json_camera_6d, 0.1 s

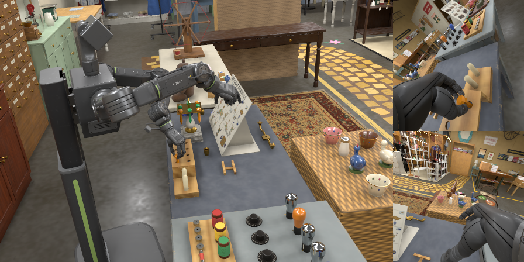R 118 -112 1422, 11 55 83, 99 -1 -12, 53, tips 12 -5 104, 12 84 105, 5 37 62, -8 34 55, -18 33 50. L -86 104 1640, 7 88 46, -77 -25 59, 16, tips 13 -25 104, 20 -53 105, 5 -54 105, -8 -34 52, -18 -33 47. Base. Camera 961, -7 -89 -46
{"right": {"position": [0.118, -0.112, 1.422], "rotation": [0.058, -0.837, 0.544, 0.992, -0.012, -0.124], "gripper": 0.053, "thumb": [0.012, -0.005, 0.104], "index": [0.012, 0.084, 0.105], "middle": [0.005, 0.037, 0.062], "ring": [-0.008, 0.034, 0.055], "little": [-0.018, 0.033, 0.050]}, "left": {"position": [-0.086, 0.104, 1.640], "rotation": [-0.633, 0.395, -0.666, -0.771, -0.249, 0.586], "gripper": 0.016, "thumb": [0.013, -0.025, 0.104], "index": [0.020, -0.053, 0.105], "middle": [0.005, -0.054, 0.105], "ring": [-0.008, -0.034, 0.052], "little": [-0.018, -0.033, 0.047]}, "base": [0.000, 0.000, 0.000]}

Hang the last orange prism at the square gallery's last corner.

{"right": {"position": [0.118, -0.112, 1.422], "rotation": [0.059, -0.836, 0.545, 0.992, -0.011, -0.124], "gripper": 0.053, "thumb": [0.012, -0.005, 0.104], "index": [0.012, 0.083, 0.105], "middle": [0.005, 0.037, 0.061], "ring": [-0.008, 0.034, 0.055], "little": [-0.018, 0.033, 0.049]}, "left": {"position": [-0.089, 0.055, 1.614], "rotation": [-0.634, 0.395, -0.665, -0.770, -0.250, 0.586], "gripper": 0.001, "thumb": [0.014, -0.037, 0.101], "index": [0.019, -0.047, 0.103], "middle": [0.005, -0.049, 0.103], "ring": [-0.008, -0.034, 0.050], "little": [-0.017, -0.033, 0.045]}, "base": [0.000, 0.000, 0.000]}
